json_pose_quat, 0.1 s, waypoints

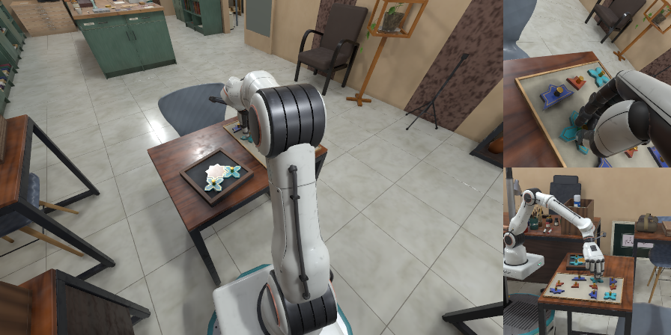R 732 -147 43, 0 0 -100, 67 -74 0, 4, tips 21 53 177, 34 77 178, 9 81 178, -14 57 93, -30 55 84. Base. Camera 16 126 612, 64 -26 -73, -37 -93 0
{"arm": {"position": [0.732, -0.147, 0.043], "rotation": [0.002, -0.933, -0.361, 0.000], "gripper": 0.004, "thumb": [0.021, 0.053, 0.177], "index": [0.034, 0.077, 0.178], "middle": [0.009, 0.081, 0.178], "ring": [-0.014, 0.057, 0.093], "little": [-0.030, 0.055, 0.084]}, "base": [0.000, 0.000, 0.000]}

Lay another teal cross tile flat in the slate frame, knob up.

{"arm": {"position": [0.731, -0.146, 0.059], "gripper": 0.001, "thumb": [0.021, 0.060, 0.176], "index": [0.033, 0.078, 0.178], "middle": [0.009, 0.081, 0.177], "ring": [-0.015, 0.058, 0.090], "little": [-0.030, 0.056, 0.082]}, "base": [0.001, 0.000, 0.000]}
